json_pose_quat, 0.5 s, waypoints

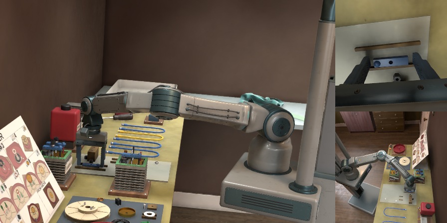R 707 76 844, -1 0 -100, 97 25 -1, 78. Base. Camera -163 1778 1533, 31 -92 -24, -94 -34 8
{"arm": {"position": [0.707, 0.076, 0.844], "rotation": [0.003, -0.611, -0.791, 0.003], "gripper": 0.078}, "base": [0.000, 0.000, 0.000]}

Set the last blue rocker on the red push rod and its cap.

{"arm": {"position": [0.707, 0.076, 0.840], "rotation": [0.002, -0.608, -0.794, 0.003], "gripper": 0.060}}
